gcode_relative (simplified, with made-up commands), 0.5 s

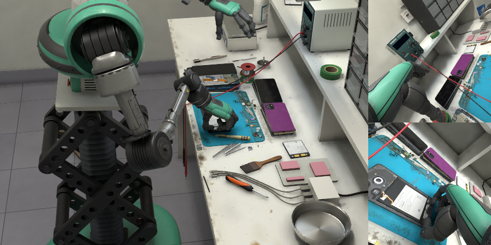R 360 -1 766, 0 0 -100, 100 2 0, 20, tips 17 22 106, 17 72 108, 6 44 74, -10 40 66, -22 39 59. L 446 242 974, 25 -18 -95, -77 55 -31, 96, tips 15 12 123, 21 -106 124, 4 -106 125, -13 -107 122, -28 -104 102. Base. Camera 75 -1509 1888, 9 81 -58, 99 -12 -1

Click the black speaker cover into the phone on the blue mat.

T1 G91 G1 X0.3 Y0.1 Z4.0 A0.0 B0.0 C0.0 S20.8
